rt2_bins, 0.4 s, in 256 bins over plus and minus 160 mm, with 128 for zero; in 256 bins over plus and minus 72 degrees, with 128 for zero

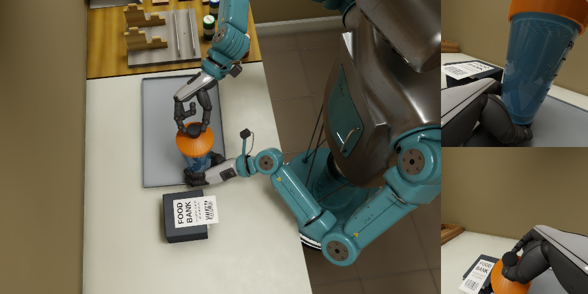R 556 31 246, 4 69 -73, 100 -5 0, 17, tips 15 24 124, 15 69 125, 6 44 63. L 556 33 30, 53 -62 -57, -78 -63 -3, 66, tips 16 -7 124, 21 -87 125, 5 -89 125. Base. Camera 563 512 1119, -7 -43 -90, -99 15 0

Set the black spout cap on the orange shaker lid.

0 128 128 125 128 128 128 250 128 123 129 127 133 129 128 128 128 128 128 128 128 128 128 120 128 128 128 128 128 128 128 128 129 128 128 128
